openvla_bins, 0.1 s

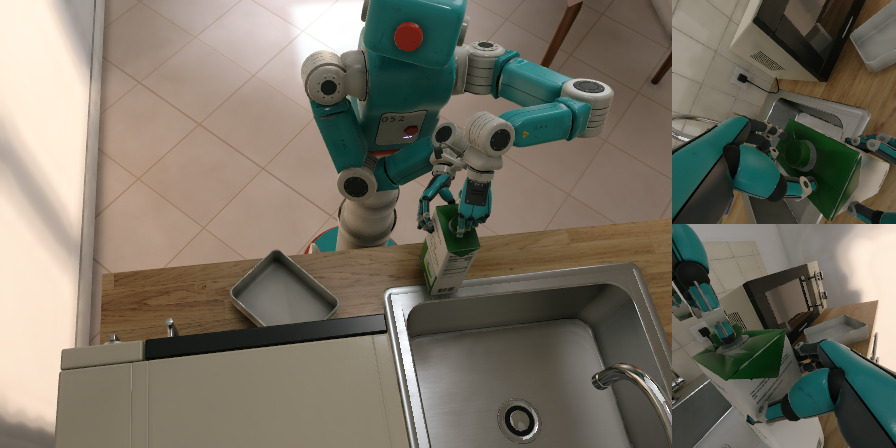R 196 -2 1141, 35 92 -18, -92 31 -22, 50, tips 9 -2 83, 14 59 83, 2 58 83, -9 55 80, -19 68 68. L 212 -6 1073, -4 47 88, 15 -87 47, 31, tips 10 -3 82, 10 -58 83, 4 -29 49, -6 -26 44, -14 -26 39. Camera 2053, 6 -47 -88

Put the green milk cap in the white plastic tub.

128 128 128 128 128 128 145 128 128 128 128 128 128 128 128 128 128 128 128 128 128 128 128 128 128 128 128 128 101 128 128 128 128 128 128 128 128 128 128 128 128 128 128 128
